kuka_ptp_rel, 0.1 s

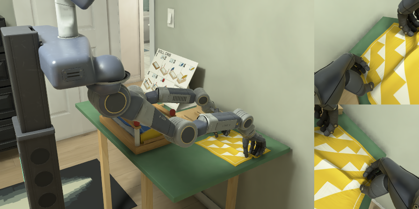R joints 0 58 -11 23 17 -44 -12, 730 -143 15, -1 0 -100, 97 23 -1, 22, tips 15 28 125, 21 64 125, 4 65 125, -12 65 122, -28 67 110. L joints -15 58 0 24 -7 -45 11, 720 43 24, 1 -1 -100, -99 11 -1, 34, tips 15 -23 124, 21 -71 125, 4 -71 125, -12 -71 122, -28 -73 109. Torso joints 551. Base. Camera -198 -1054 783, 42 82 -40, 89 -46 0

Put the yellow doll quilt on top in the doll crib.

R: GRIP(20.6)
L: PTP_REL {A1 0.01, A2 -1.55, A3 0.04, A4 2.78, A5 0.11, A6 -1.23, A7 -0.22}
L: GRIP(34.4)
